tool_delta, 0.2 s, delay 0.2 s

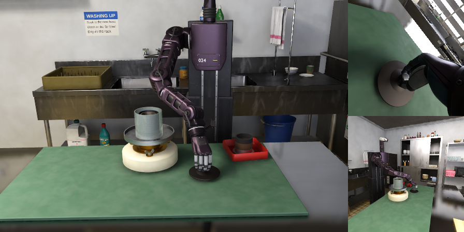R 102 558 1053, 0 100 0, 27 0 -96, 16, tips 13 22 105, 18 51 105, 3 50 105, -11 45 102, -23 47 92. Base. Camera 601, -1 32 95, 100 2 0

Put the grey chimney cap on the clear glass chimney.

R500500441500500500485t500507499i500496499m500496499r500500499l500500500 B500500500
